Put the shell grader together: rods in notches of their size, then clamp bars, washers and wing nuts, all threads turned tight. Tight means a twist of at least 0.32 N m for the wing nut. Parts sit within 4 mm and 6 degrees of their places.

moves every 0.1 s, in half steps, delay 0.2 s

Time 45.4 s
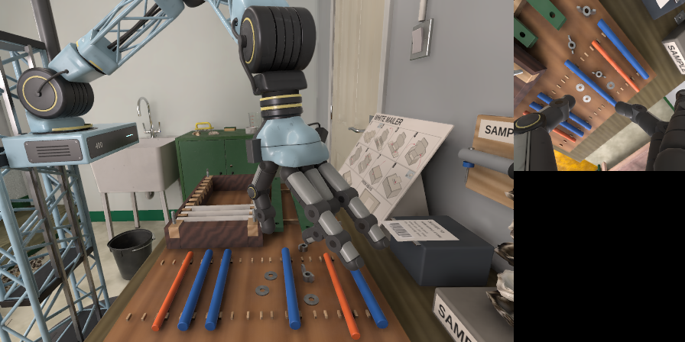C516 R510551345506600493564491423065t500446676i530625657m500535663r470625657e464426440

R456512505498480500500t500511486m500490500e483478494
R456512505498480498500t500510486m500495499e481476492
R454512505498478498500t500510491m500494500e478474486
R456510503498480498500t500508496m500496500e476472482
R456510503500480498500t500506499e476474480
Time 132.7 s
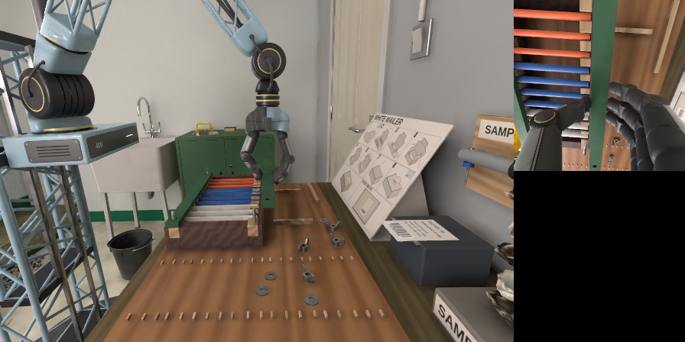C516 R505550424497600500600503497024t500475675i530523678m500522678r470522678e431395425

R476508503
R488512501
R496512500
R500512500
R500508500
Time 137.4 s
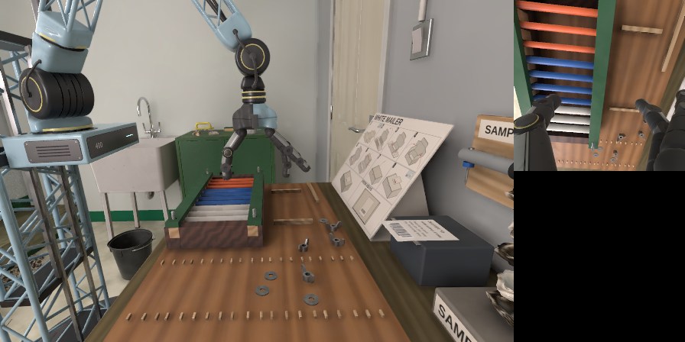C516 R499548422500600500600500500130t500421676i530625657m500574679r470624657e425390423

R500502466500492500500t500507499m500489499
R502504462500492500500t500508499m500489499
R502504460500492500500t500508500m500489500
R502504460500492500500t500508500m500489501
R501506456500494500500t500509500m500489496
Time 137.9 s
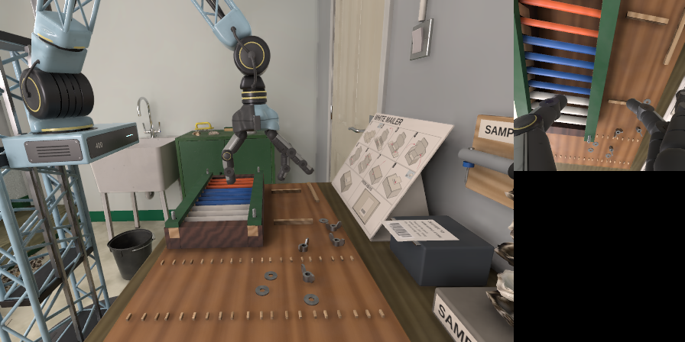C516 R499548414501600500600499507103t500431676i530625657m500558678r470624657e424391418

R501508454500494500500t500509500m500489490
R503508451498494500500t500510500m500489486
R501508452498492500500t500509500m500490487
R501508452500492500500t500509498m500490491
R501510450500492500500t500510493m500490496
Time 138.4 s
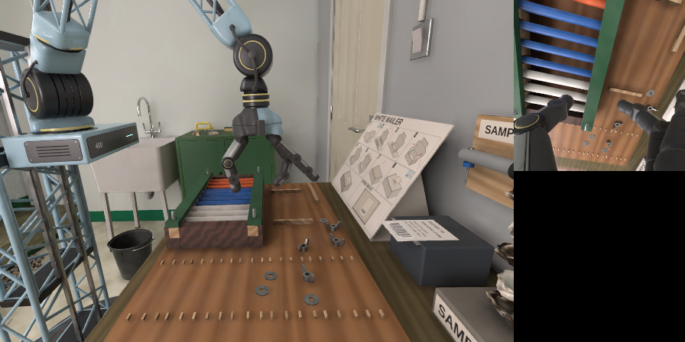C516 R500550402501600500599499513073t500443676i530625657m500539669r470624657e424394412

R502512447500494500500t500511489m500492499
R503512449500492500500t500511485
R502512447500492498500t500510488
R502512447500492498500t500509492
R503512449498494500500t500507497
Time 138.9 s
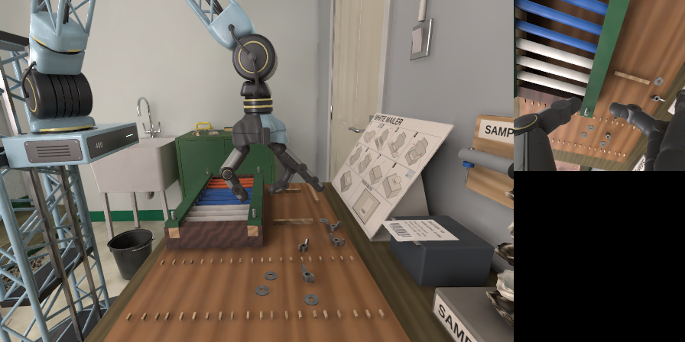C516 R501553389500600500598500520042t500460666i530625657m500526660r470624657e425398404

R503512451498494500500t500506500
R501514452500494500500t500495503m500498499e498520464
R501514450500492500500t500504501m500499500e496522462
R501516452500492500500t500504500m500501500
R503514453500492500500t500505499m500501500
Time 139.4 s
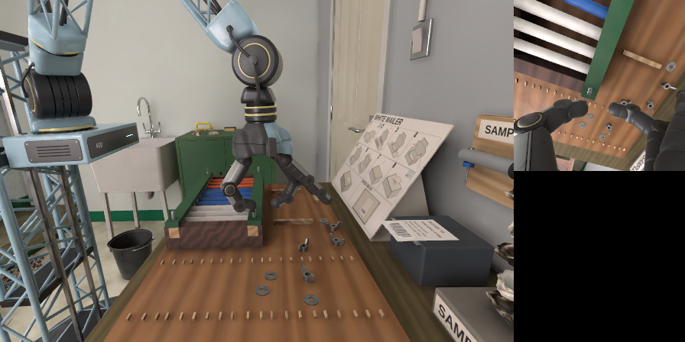C516 R501556376501600500597499526032t500469658i530625657m500525660r470624657e425402396

R501514456500494500500
R501516456498494498500
R502518462498492498500
R502516464500492500500
R500514464500494500500
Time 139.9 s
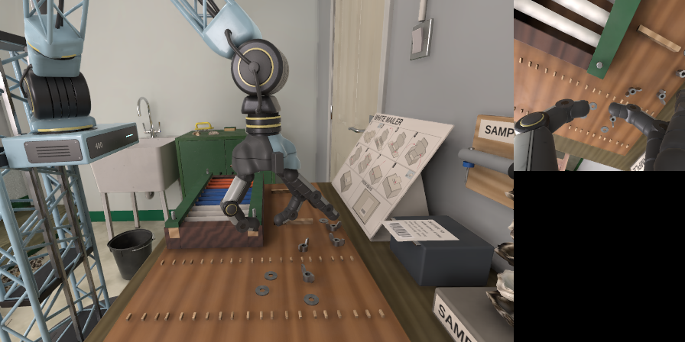C516 R502560364500600500595500533029t500472658i530625657m500525660r470624657e425408388

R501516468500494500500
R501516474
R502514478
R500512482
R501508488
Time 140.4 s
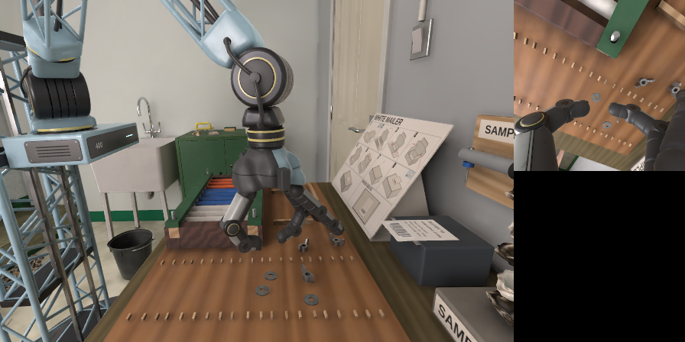C516 R503564356500600500592500538029t500473658i530625657m500525660r470624657e426413382

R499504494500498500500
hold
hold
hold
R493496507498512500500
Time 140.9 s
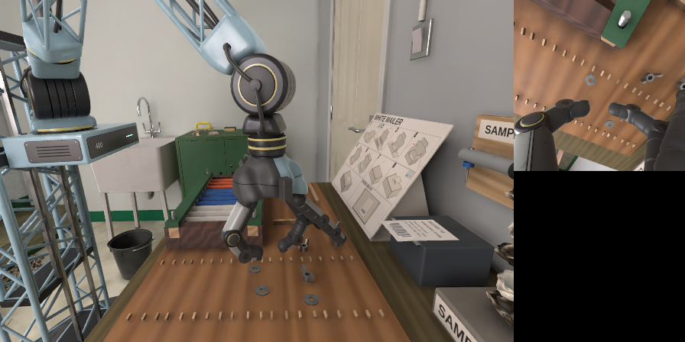C516 R503566353500600500592500539029t500473658i530625657m500525660r470624657e426415380

R483492514500524500500
R471492525500542500500
R459496531500554500500
R461504528500548500500
R472506521500532500500
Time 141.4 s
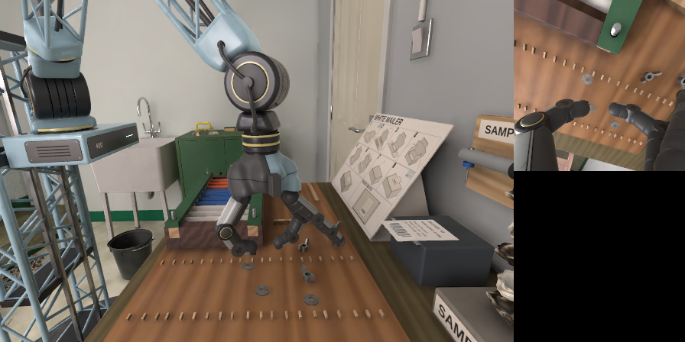C516 R500565355501600500597500523029t500473658i530625657m500525660r470624657e426412384

R487504509500516500500
R496502504
hold
hold
R496514500
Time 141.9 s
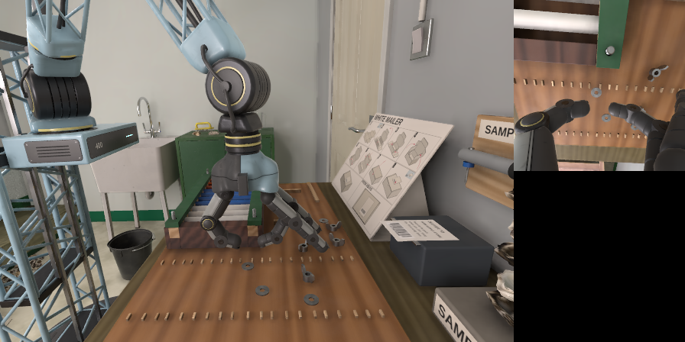C516 R494566359501600499600499497029t500473658i530625657m500525660r470624657e426408389

R494530503
R494546505
R496550504
R496542502
R500526500
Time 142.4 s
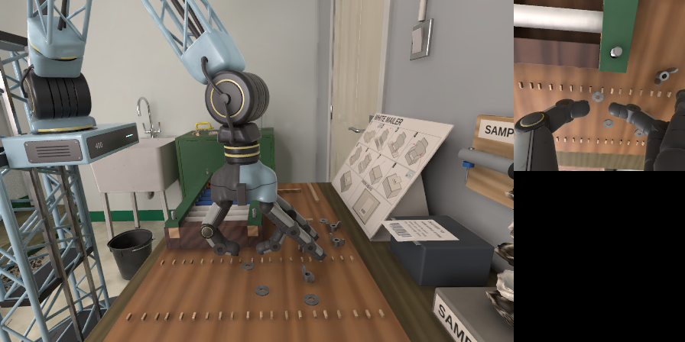C516 R493571360501600500600499498029t500473658i530625657m500525660r470624657e428410388

hold
hold
Rm500499500
Rt500504500m500495500
hold
Rt500504500m500495500
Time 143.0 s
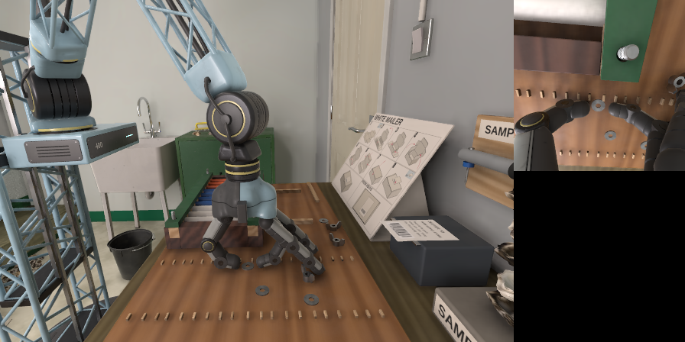C516 R492577360501600499600499498029t500473658i530625657m500525660r470624657e431414386

Rt500504500m500495500
Rm500495500
Rt500503500m500495500
R500502500t500504500m500495500
Rt500500499m500499499
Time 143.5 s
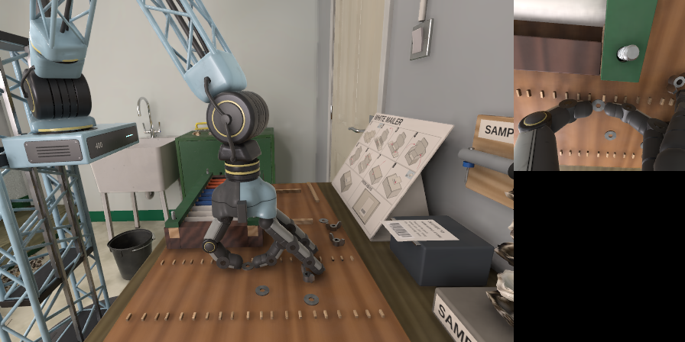C516 R492577360501600499600499498016t500478658i530625657m500517660r470624657e431414387

Rt500502498i500495504m500496497r500498502
Ri500493506m500495497r500493506
Rt500503499i500493506r500492507
Ri500492506r500492507
Ri500492506r500492506
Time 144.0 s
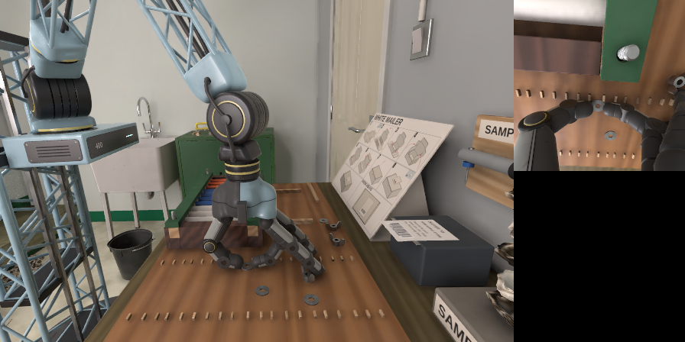C516 R492577360501600499600499498014t500478657i530621660m500516660r470622659e431414387

Ri500492506
Ri500492505r500493505
R496498500i500492505r500492506
R496492500i500492505
R499474508i500492505
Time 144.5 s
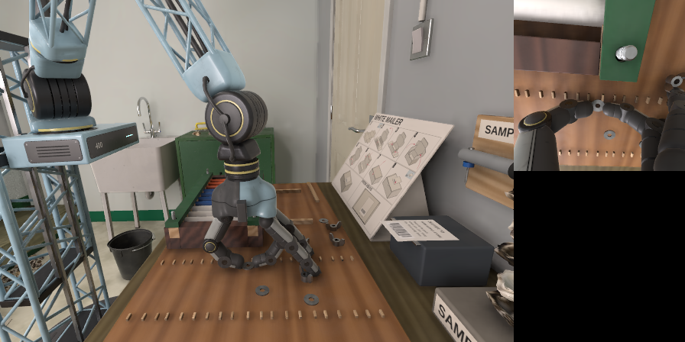C516 R493577360502600499600498498014t500478658i530615665m500515660r470616664e430414386

R504452520i500493505r500498501e484470518
R508424537500498502500i500493504
R510406555i500494504r500501499
R515404567500498502500r500497502
R518410573500498502500
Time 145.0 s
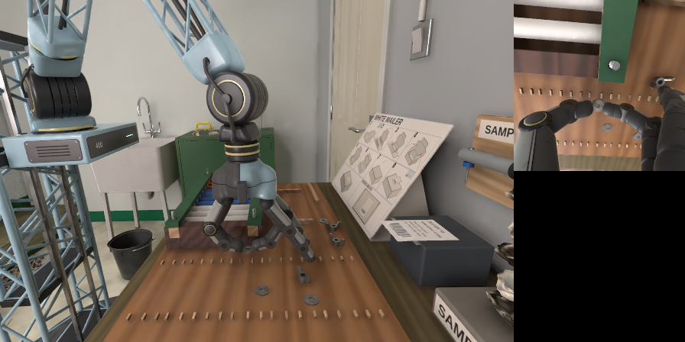C516 R493568364501600499600499498014t500478658i530604671m500515660r470609669e426407390

R515432561
R511456545
R505482524
R503494510
hold
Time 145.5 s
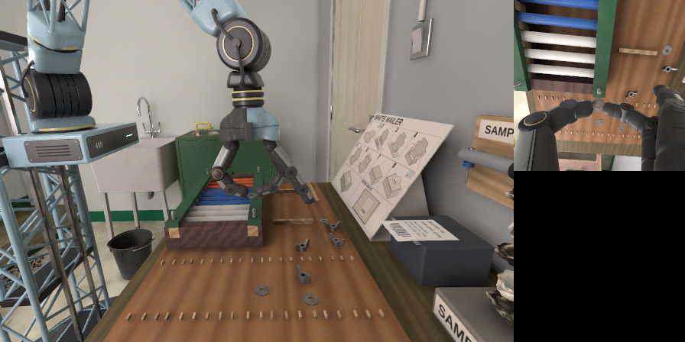C516 R496548380501600499600499499014t500478658i530601674m500515660r470607671e420395404

hold
R500512500500498500500
R498524500
R498536500
R500540500
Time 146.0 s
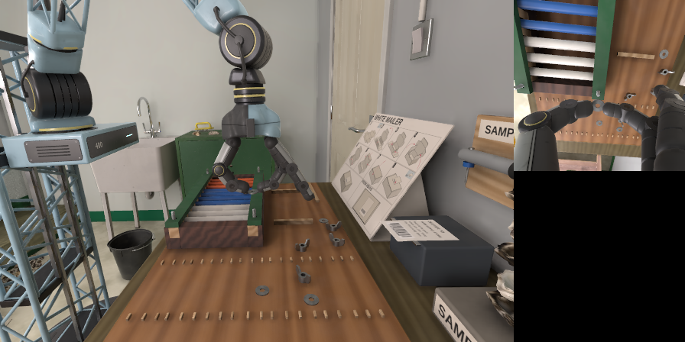C516 R497548381501600499600499500014t500478658i530600674m500515660r470606671e421395404

R500536500
R500526500
R498516500
R500510500
hold
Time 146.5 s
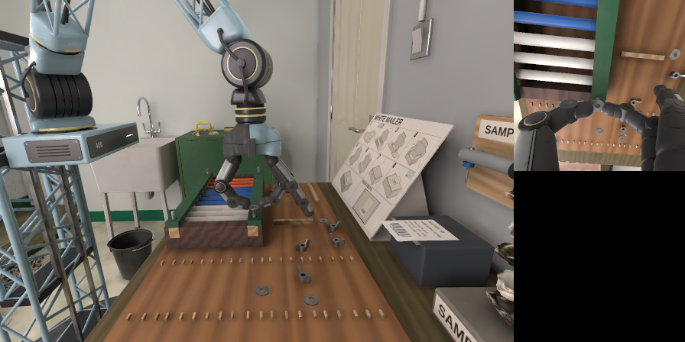C516 R497556381500600499600500500014t500478658i530600674m500515660r470606671e425399402

hold
hold
hold
R500506500
R500512500m500497499
R500514500t500501500m500499500
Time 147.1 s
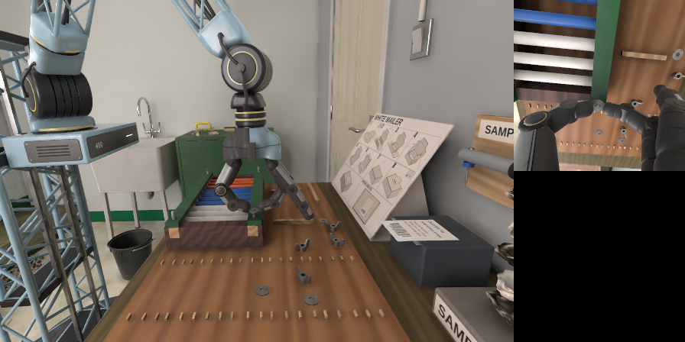C516 R497558381501600499600499500014t500478658i530600674m500515660r470606671e426400402

R500512500t500499500m500501500
hold
Rt500498500m500501500
Rt500496500i500511493m500506500r500508494
Rt500494500i500516490m500508500r500512492
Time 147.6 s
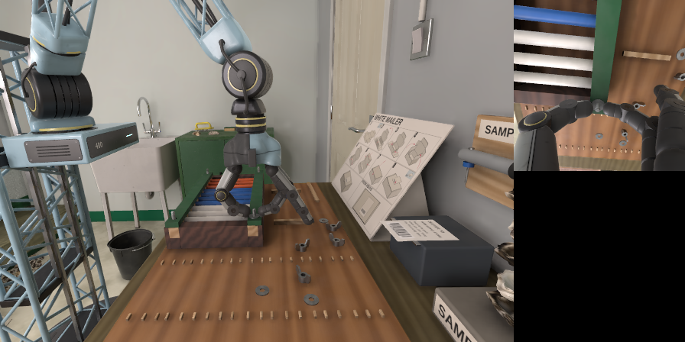C516 R497560381500600499600500500015t500478658i530600674m500516660r470606671e427401401

Rt500496500i500516489r500512491
Rt500498500i500513490m500504500r500511492
Ri500509492r500507494
Ri500506495r500505496
Ri500504497r500502498
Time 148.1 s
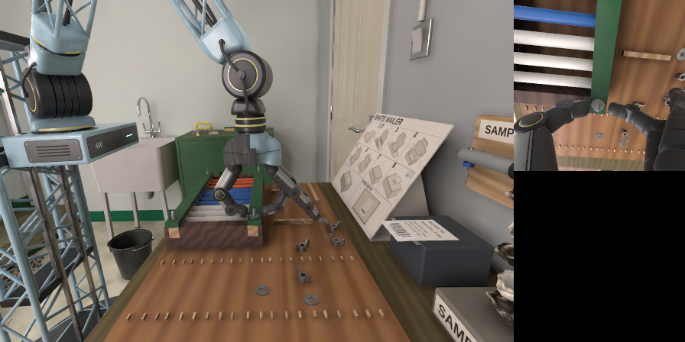C516 R497560381501600499600499500028t500473658i530619661m500524660r470622660e427401401

R500498500
R500492500
R499482494
R500472484500502500500
R501478456500504500500
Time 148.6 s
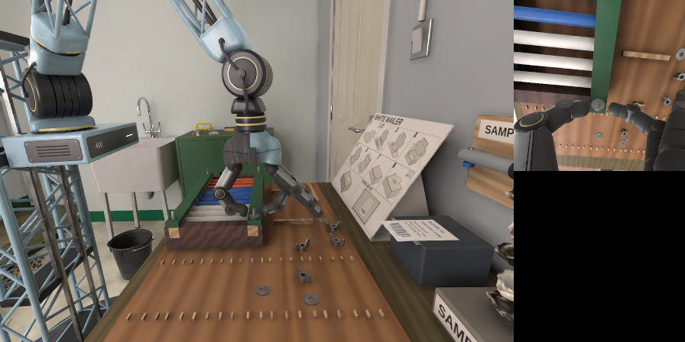C516 R497560381501600499600499500028t500473658i530625657m500524660r470624657e427401401

R504492425500506500500
R504514401500506500500
R504530389500506500500e501546434
R504540391500506500500
R505540395500506500500
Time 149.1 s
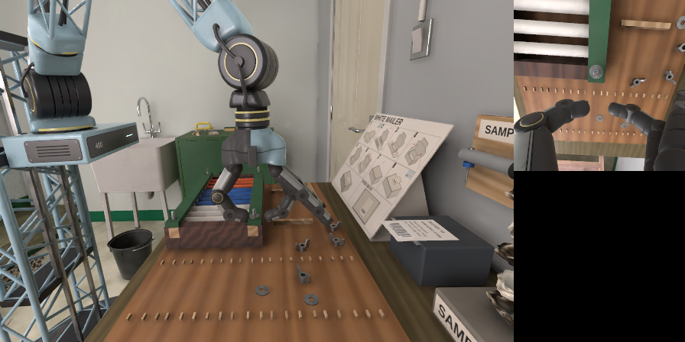C516 R498558364500600499600500496028t500473658i530625657m500524660r470624657e425402396

R504530421500504498500
R501520450
R499510476
R501504492
hold
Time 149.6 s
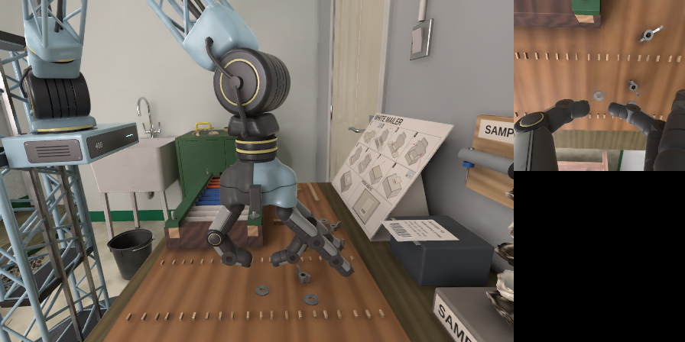C516 R499566344501600500600499493028t500473658i530625657m500524660r470624657e426414381

hold
hold
hold
R500514500
R500530500500502500500
R500546500
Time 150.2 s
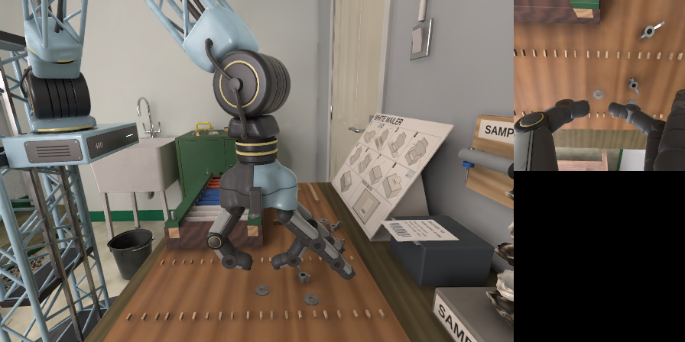C516 R499566343501600499600499493028t500473658i530625657m500524660r470624657e426415381

R500550500
R500540502
R500526502
R500510500
hold
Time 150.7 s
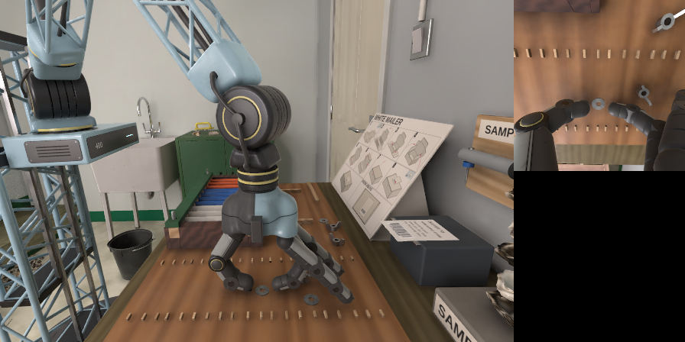C516 R499576343501600500600499492028t500473658i530625657m500524660r470624657e430421379

Rt500502500m500499500
Rt500505500m500495500
hold
Rt500504500m500495500
Rt500503500m500495500
Rt500503500m500495500
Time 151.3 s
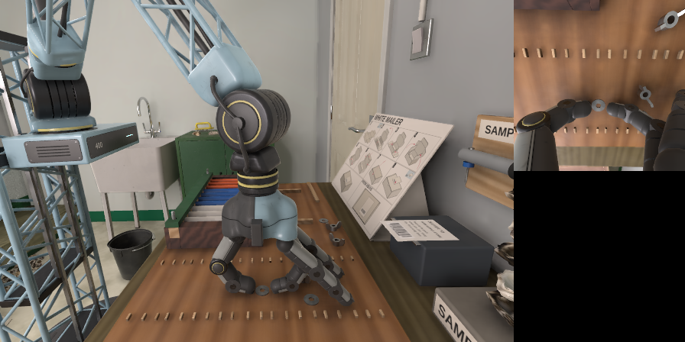C516 R499577343501600500600499492023t500475658i530625657m500522660r470624657e431421378

Rt500503500m500495500
Rt500504500m500495500
Rt500500499m500498499
Rt500502498i500497503m500496497r500495504
Ri500493506m500495497r500493506
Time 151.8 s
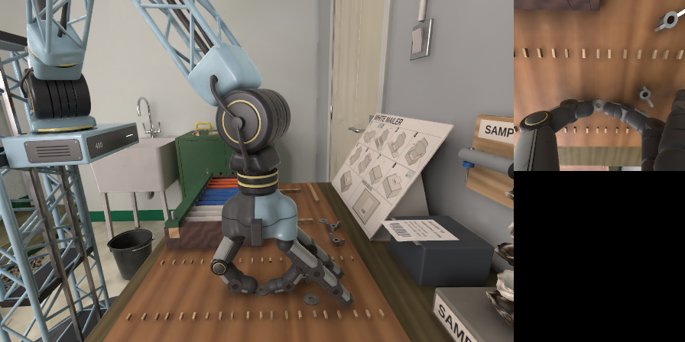C516 R499577343501600499600499492014t500479659i530625657m500516661r470624657e431421378

Rt500504498i500491507m500494497r500492506
Ri500492506r500492506
Ri500492506r500492506
Ri500492506r500492506
hold
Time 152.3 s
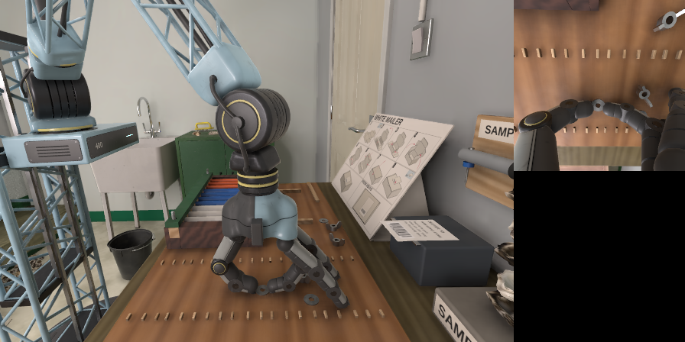C516 R499577343501600499600499492014t500479658i530617663m500516660r470617663e431421378

R498496502i500492505r500492505
R494488505i500492505r500492505
R482472516i500492505r500492505
R465454532500502502500i500492505r500492505
R441440553500504502500i500494504r500492504
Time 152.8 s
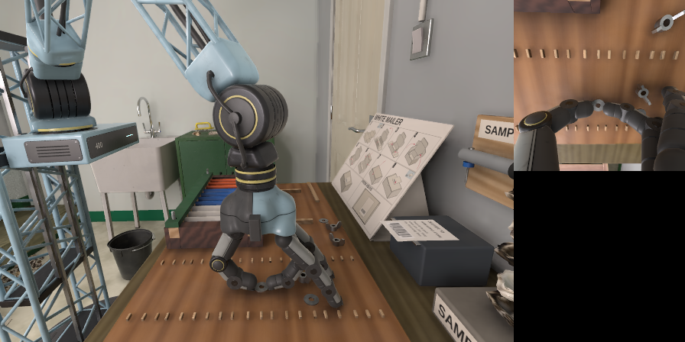C516 R498575344502600499600498492014t500479658i530609669m500516660r470609669e430420379

R421436571500506502500
R410438580
R406438584500504502500
R402440585500504502500i500501499
R403444587502504502500
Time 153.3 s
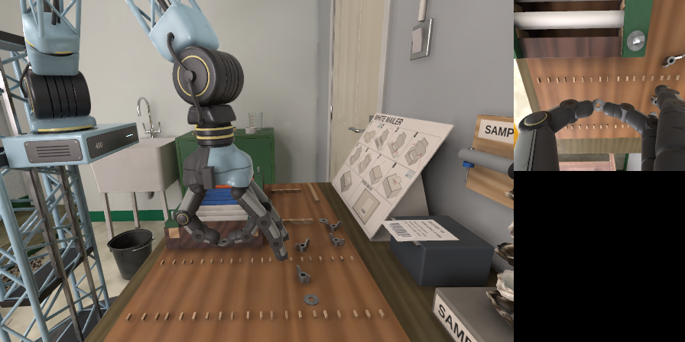C516 R480560359501600499599499489014t500479658i530602673m500516660r470600674e419402390

R406452584502504502500
R414462576502504502500i500498501
R434476557
R458488537502502502500
R480498516
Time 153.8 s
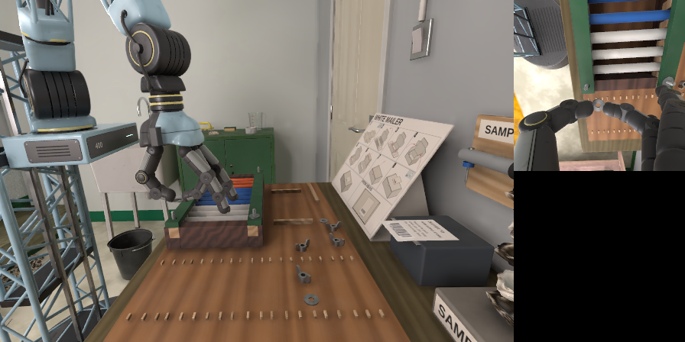C516 R457548379501600499599498485014t500479658i530602673m500516660r470599674e401384408

hold
R500500500
hold
R500502500
R500512500
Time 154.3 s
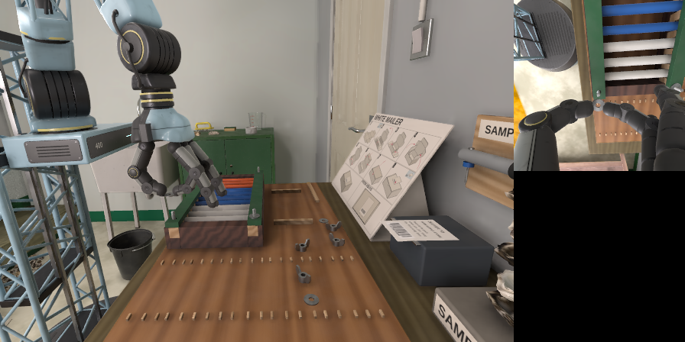C516 R453547383501600499599499485014t500479658i530601674m500516660r470599674e398381411

R500522500
R500534500
R500540500
R500534502
R500526502
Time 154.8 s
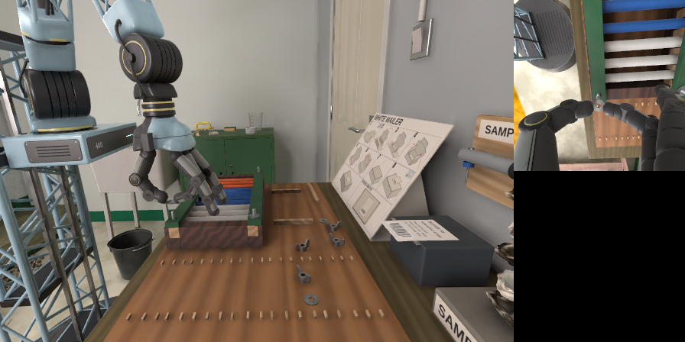C516 R453553383501600500599499485014t500479658i530601674m500516660r470599674e401383409

R500516500e509508489
R500510500e505506489
Re502502496
R500500500
hold
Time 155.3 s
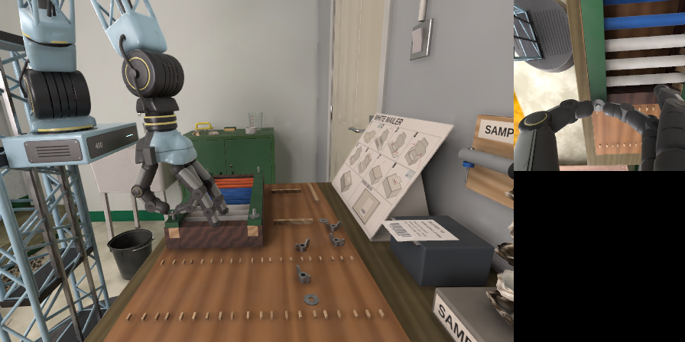C516 R453558383501600500599499485014t500479658i530601674m500516660r470599674e405386405

hold
R500506500
R500510500t500503499m500496498
R500514500t500501500m500498500
R500512500t500499500m500501500
hold
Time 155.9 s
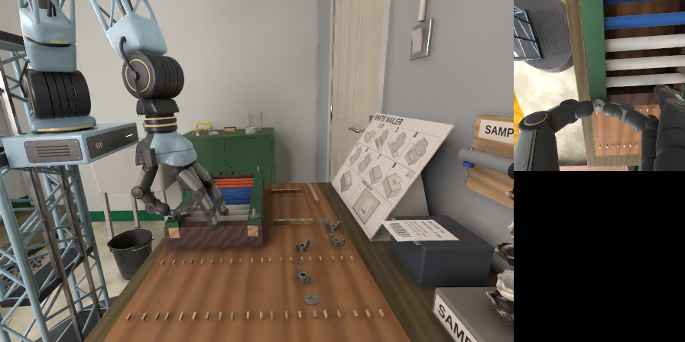C516 R453559383501600500599499485014t500479658i530601674m500516660r470599674e406387405

R500502500t500498500m500502500
Rt500496500i500510494m500505500r500510494
Rt500494500i500516490m500508500r500515491
Rt500496500i500516489r500515491
Rt500498500i500514490r500512492
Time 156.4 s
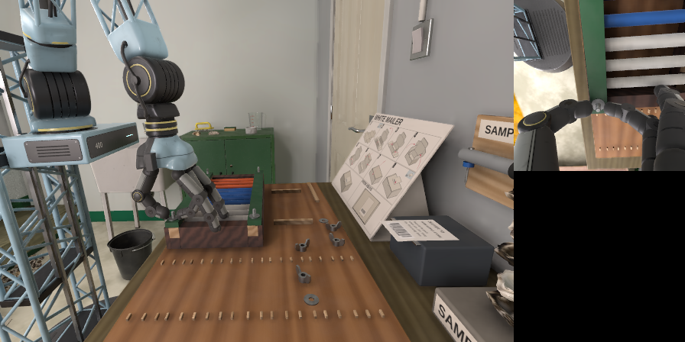C516 R453561383501600500599499485018t500477658i530602673m500518660r470601673e407388404

Ri500509492r500510493
Ri500506495r500508494
Rr500505496
R500496500i500502498r500502498
R500488500
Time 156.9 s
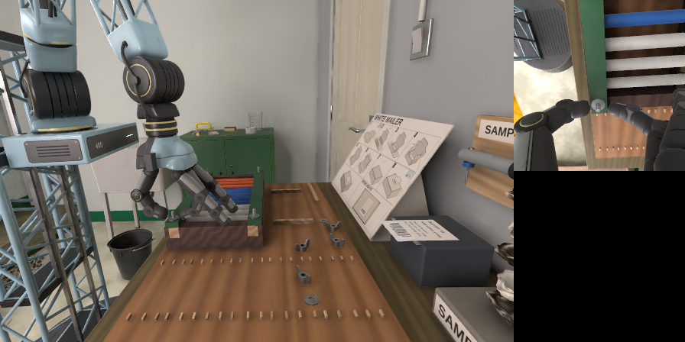C516 R453561383501600500599499485028t500473658i530622659m500525660r470622659e407388404

R502468498
R508448495
R526436481
R551438464
R576458444
